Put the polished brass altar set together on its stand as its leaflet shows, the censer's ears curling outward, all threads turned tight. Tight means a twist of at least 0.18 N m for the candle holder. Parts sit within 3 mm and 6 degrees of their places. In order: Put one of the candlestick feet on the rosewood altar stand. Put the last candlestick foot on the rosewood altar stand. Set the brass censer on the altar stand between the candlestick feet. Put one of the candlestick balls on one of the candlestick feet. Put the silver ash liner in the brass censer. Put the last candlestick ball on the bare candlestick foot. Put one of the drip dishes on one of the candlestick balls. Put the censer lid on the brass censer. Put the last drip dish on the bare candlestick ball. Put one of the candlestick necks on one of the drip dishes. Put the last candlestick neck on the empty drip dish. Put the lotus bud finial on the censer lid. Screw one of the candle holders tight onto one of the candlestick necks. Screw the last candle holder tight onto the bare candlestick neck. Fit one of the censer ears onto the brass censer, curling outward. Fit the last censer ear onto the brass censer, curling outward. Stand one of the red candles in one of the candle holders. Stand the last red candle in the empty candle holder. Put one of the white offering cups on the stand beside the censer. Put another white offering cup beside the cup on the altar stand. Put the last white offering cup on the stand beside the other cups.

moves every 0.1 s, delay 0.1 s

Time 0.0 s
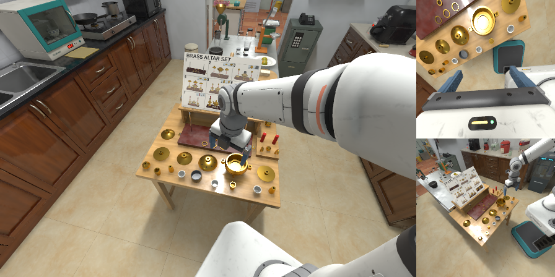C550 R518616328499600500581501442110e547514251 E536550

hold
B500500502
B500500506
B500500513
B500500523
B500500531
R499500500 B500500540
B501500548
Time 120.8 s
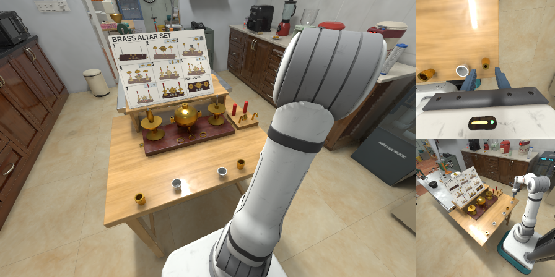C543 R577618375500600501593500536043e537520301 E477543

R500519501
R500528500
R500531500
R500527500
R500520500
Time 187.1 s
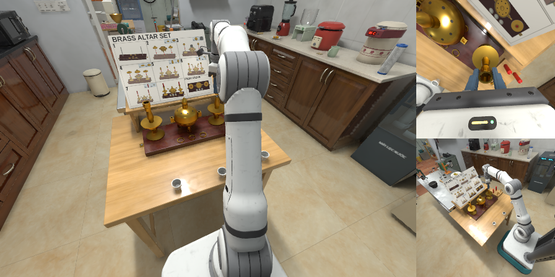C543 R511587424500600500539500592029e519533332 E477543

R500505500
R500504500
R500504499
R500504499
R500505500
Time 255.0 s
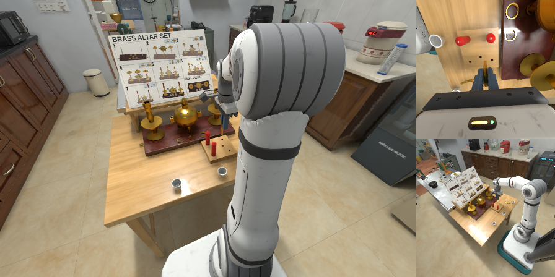C543 R515605388501600500464500593009e521519300 E477543

R468483542
R468482542501500499500
R468484542
R469487539
R474492535
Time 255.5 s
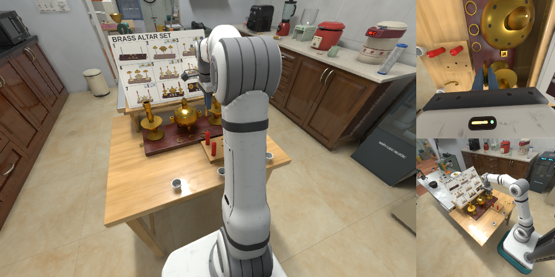C543 R499597408502600501464500593009e516524315 E477543

R483501524501500500500
R491507512
R496506503
hold
hold
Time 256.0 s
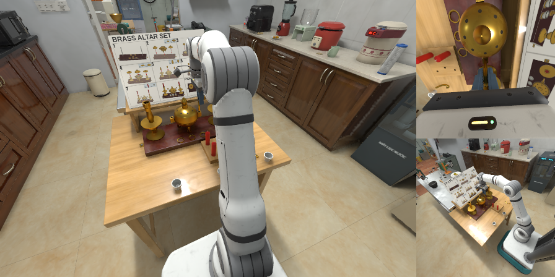C543 R492598417502600502464499593009e511530326 E477543

R501499500
hold
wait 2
R500501500
R500503500
R500504500
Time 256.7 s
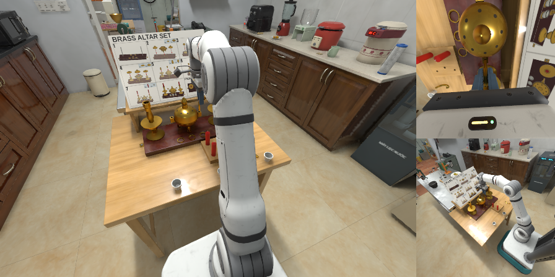C543 R492598417502600502464499593009e512530326 E477543

R501504500
R501505499
R500505499
R500505500
R500505500
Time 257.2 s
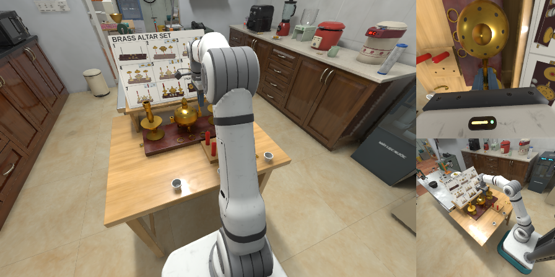C543 R492601417502600502464499593009e512530326 E477543

R500505500
R500505500
R500505500
R500505500
R500503500
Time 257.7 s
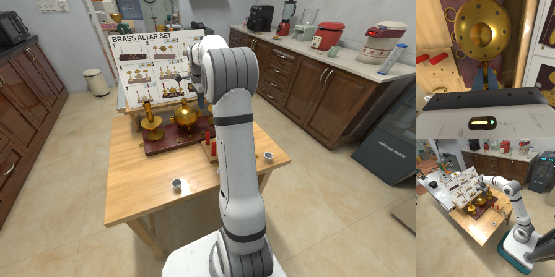C543 R492604417502600502464499593009e511531327 E477543

R500502500
hold
R500500500
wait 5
R500500500500500500515
hold
hold
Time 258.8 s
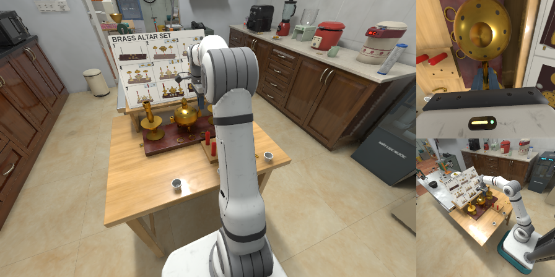C543 R492604417502600502464499593016e511531327 E477543

hold
hold
hold
R500490500
R501479500500501499500
R502470499500502499500
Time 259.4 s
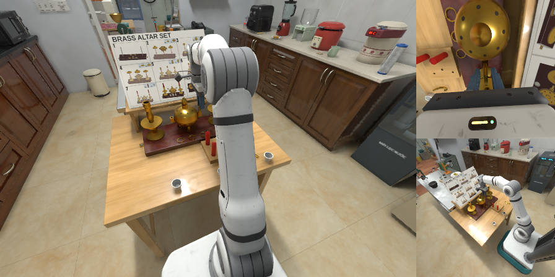C543 R492601417502600502464499593024e511531326 E477543

R504468497501505497500
R513475491502511494500
R523487484502518490500
R534501477502522487500
R540513471501524486500
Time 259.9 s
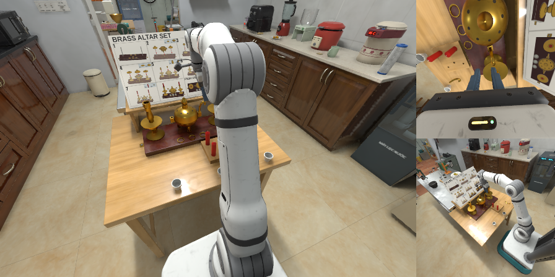C543 R499590412514599503484500599024e512528321 E477543

R542520468500524487500
R541523468499522487500
R540525468498521487500
R540526468497521488500
R540526468496521489500
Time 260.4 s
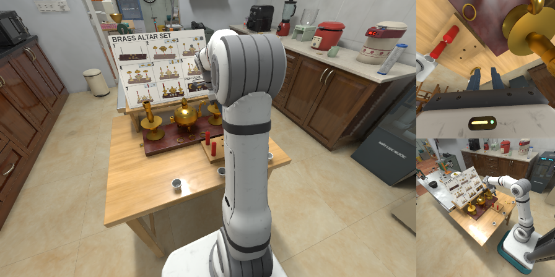C543 R522602395536593491526499597024e516523313 E477543

R539526468495521489500
R539526467494520489500
R538526467493520489500
R536526468493520490500
R532526471493519491500
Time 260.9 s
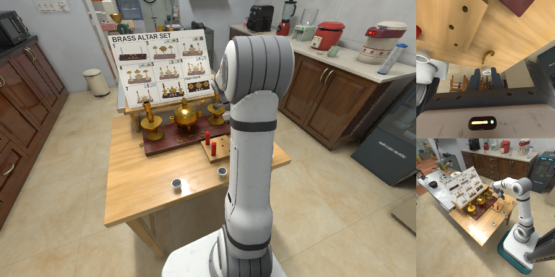C543 R545617376546581463563499577024e522525317 E477543

R523523479494515494500
R513518488495511496500
R505510495
hold
R500500499500500500500
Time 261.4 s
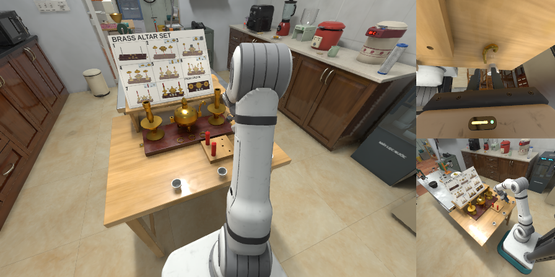C543 R552626370544575450576500565024e524528323 E477543

hold
hold
hold
R500508500500499500500
R500516500500497500500
R500520500
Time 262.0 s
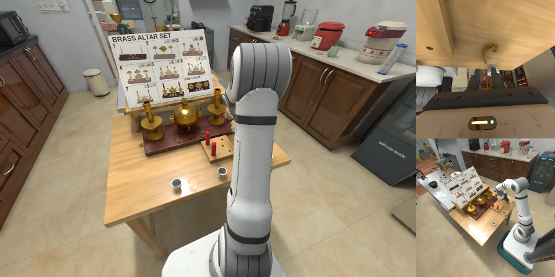C543 R552627370544575450575500566024e524529324 E477543

R500518499
R500511500
R500503500
hold
R500499500500500500476
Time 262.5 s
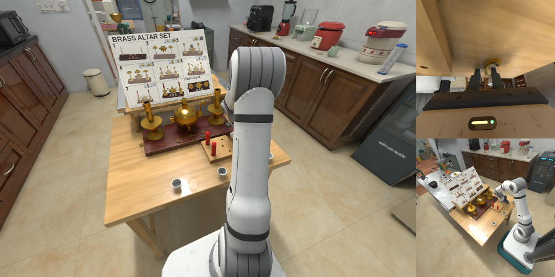C543 R552634370545575451574500567024e524531328 E477543

R500500500
hold
hold
hold
hold
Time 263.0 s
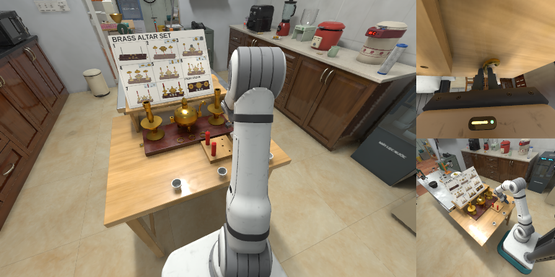C543 R552634370545575451574500567009e524531328 E477543

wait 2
R500491500
R500481500
R500473500502499501500
R500471501504497504500
R497477502508491510500
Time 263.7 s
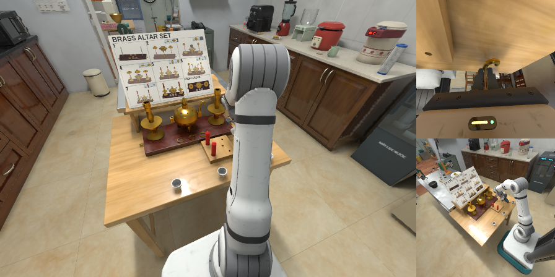C543 R552626370544576453573499568009e524526320 E477543

R494487504512486516500
R490494504514484519500
R488497504514483520500
R486497504512483521500
R484498504511483523500
